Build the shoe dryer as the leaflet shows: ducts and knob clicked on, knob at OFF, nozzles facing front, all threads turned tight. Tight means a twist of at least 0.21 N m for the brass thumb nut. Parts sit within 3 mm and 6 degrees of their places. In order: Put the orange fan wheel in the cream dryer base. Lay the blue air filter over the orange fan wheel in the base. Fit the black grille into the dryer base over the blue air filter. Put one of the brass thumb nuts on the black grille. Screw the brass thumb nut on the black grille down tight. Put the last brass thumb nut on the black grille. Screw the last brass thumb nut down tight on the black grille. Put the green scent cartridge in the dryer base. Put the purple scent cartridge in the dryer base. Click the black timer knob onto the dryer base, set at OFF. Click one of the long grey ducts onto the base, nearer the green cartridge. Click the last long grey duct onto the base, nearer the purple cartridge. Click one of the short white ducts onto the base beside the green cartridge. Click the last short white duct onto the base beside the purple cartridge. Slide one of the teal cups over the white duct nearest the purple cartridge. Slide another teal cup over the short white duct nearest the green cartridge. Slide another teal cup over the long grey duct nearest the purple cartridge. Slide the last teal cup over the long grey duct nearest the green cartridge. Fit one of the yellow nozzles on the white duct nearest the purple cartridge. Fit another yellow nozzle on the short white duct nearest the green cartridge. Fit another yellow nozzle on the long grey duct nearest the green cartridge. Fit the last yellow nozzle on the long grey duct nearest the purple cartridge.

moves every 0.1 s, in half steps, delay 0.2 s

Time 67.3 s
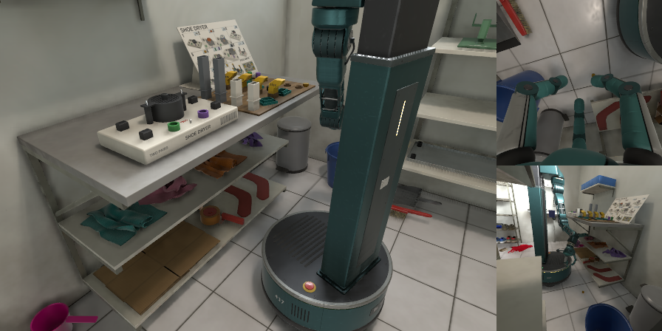C530 R629687591500600500401500486044t500470653i526515652m474515653e583609532

R500542500e500542500
R500542500e500542500
R500542500e500542500
R500542500e500542500
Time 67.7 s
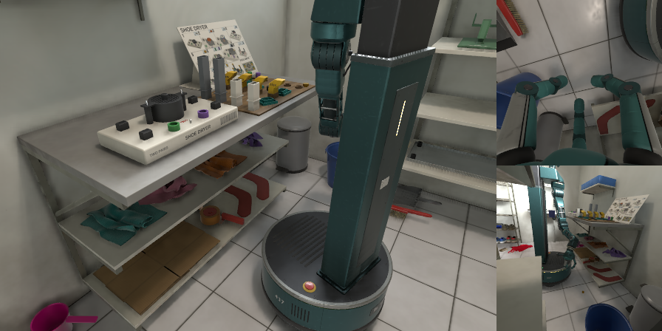C530 R629695591500600500401500486044t500470653i526515652m474515653e583618532

R500542500e500542500
R500540500e500542500
R500538500e499542497
R500532500e498544496
